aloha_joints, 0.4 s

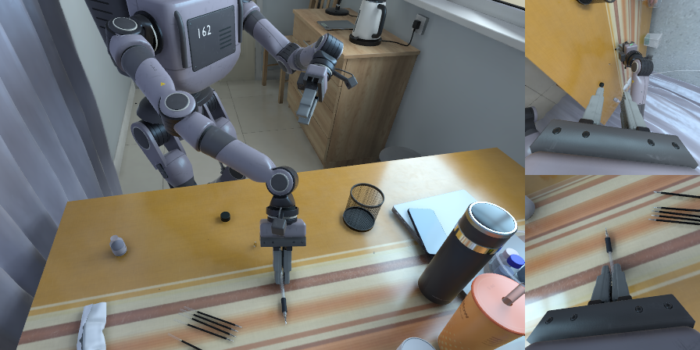R joints 71 22 -74 27 -141 62 72, 672 -448 18, 34 -50 -80, -82 -57 0, 8. L joints 61 -5 -38 68 -112 73 56, 537 -128 215, 12 -81 -57, 9 -57 82, 32. Torso joints 309. Camera 811 -779 624, -39 64 -66, 84 54 3
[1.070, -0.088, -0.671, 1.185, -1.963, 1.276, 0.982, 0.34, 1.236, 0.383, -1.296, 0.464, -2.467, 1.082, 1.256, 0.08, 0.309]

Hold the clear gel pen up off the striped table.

[1.070, -0.088, -0.671, 1.185, -1.963, 1.276, 0.983, 0.34, 1.247, 0.499, -1.298, 0.734, -2.473, 1.219, 1.331, 0.00, 0.309]
